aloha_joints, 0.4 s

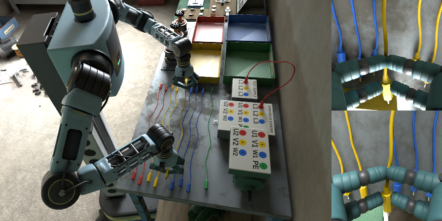R joints -42 50 4 138 39 -83 51, 250 -290 41, 4 5 -100, 95 -31 3, 0, tips 19 -5 109, 19 7 109, -19 12 108, -19 -11 108. L joints 29 43 -59 116 46 -88 48, 369 139 44, 4 -6 -100, -98 21 -5, 0, tips 19 5 110, 19 -7 110, -19 -12 108, -19 12 109. Torso joints 783. Base. Camera 284 -753 894, -2 66 -75, 99 -7 -9
[0.511, 0.756, -1.032, 2.031, 0.810, -1.542, 0.831, 0.00, 0.019, 0.005, 0.110, 0.019, -0.007, 0.110, -0.019, -0.012, 0.108, -0.019, 0.012, 0.109, -0.731, 0.881, 0.074, 2.409, 0.689, -1.441, 0.885, 0.00, 0.019, -0.005, 0.109, 0.019, 0.007, 0.109, -0.019, 0.012, 0.108, -0.019, -0.011, 0.108, 0.783, 0.000, 0.000, 0.000]

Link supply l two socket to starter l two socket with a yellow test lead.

[0.487, 0.848, -0.874, 2.141, 0.902, -1.356, 0.979, 0.00, 0.019, 0.001, 0.107, 0.019, -0.001, 0.106, -0.019, -0.008, 0.106, -0.019, 0.008, 0.107, -0.678, 0.781, 0.231, 2.472, 0.830, -1.375, 0.943, 0.00, 0.019, 0.003, 0.101, 0.019, -0.008, 0.097, -0.019, -0.001, 0.098, -0.019, 0.002, 0.097, 0.782, 0.000, 0.000, 0.000]
